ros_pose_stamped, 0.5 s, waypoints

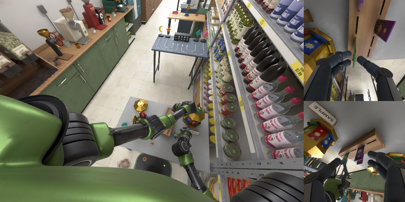R 385 -128 211, 50 15 -85, -67 70 -26, 62, tips 0 -40 145, 12 39 147, -12 39 147. L 577 -81 149, 20 1 -98, 13 99 4, 13, tips 0 15 146, 12 -15 147, -12 -15 147. Base. Camera 100 17 1006, 52 15 -84, 27 -96 0
right_pose: {position: {x: 0.3849, y: -0.1276, z: 0.2114}, orientation: {x: -0.388, y: 0.881, z: -0.031, w: 0.270}}
right_gripper: {position: 0.0619}
right_thumb: {thumb_x: 0.0000, thumb_y: -0.0402, thumb_z: 0.1452}
right_index: {index_x: 0.0115, index_y: 0.0388, index_z: 0.1467}
right_middle: {middle_x: -0.0115, middle_y: 0.0389, middle_z: 0.1466}
left_pose: {position: {x: 0.5774, y: -0.0814, z: 0.1494}, orientation: {x: 0.069, y: 0.992, z: 0.012, w: 0.101}}
left_gripper: {position: 0.0127}
left_thumb: {thumb_x: 0.0000, thumb_y: 0.0148, thumb_z: 0.1457}
left_index: {index_x: 0.0115, index_y: -0.0153, index_z: 0.1467}
left_middle: {middle_x: -0.0115, middle_y: -0.0147, middle_z: 0.1466}
base: {forward: 0.0000, left: 0.0000, turn_left: 0.000}

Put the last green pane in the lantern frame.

right_pose: {position: {x: 0.3852, y: -0.1275, z: 0.2112}, orientation: {x: -0.388, y: 0.881, z: -0.032, w: 0.270}}
right_gripper: {position: 0.0617}
right_thumb: {thumb_x: 0.0000, thumb_y: -0.0395, thumb_z: 0.1453}
right_index: {index_x: 0.0115, index_y: 0.0386, index_z: 0.1467}
right_middle: {middle_x: -0.0115, middle_y: 0.0393, middle_z: 0.1469}
left_pose: {position: {x: 0.5772, y: -0.0814, z: 0.1483}, orientation: {x: 0.062, y: 0.993, z: 0.010, w: 0.103}}
left_gripper: {position: 0.0000}
left_thumb: {thumb_x: 0.0000, thumb_y: 0.0060, thumb_z: 0.1457}
left_index: {index_x: 0.0115, index_y: -0.0075, index_z: 0.1468}
left_middle: {middle_x: -0.0115, middle_y: -0.0069, middle_z: 0.1467}
base: {forward: -0.0003, left: 0.0003, turn_left: 0.000}
